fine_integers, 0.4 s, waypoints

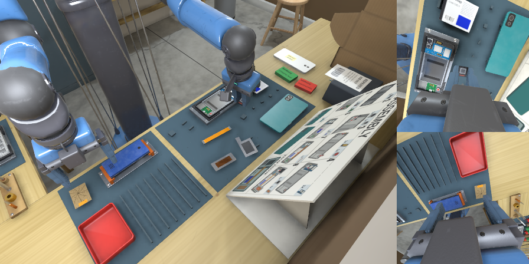R 448 -206 136, 0 0 -100, 0 -100 0, 94. L 426 251 59, -6 22 -97, 96 27 0, 21. Base. Camera 795 -123 581, -52 30 -80, 55 84 -4
44824,-20605,13570,31414,0,-18,9400,42641,25147,5935,-17805,-23564,-2089,2142,0,0,0

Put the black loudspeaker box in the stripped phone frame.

44782,-20611,13593,31415,1,-3,9400,36665,18136,6210,-19897,-23522,-629,1902,-12,-7,-1
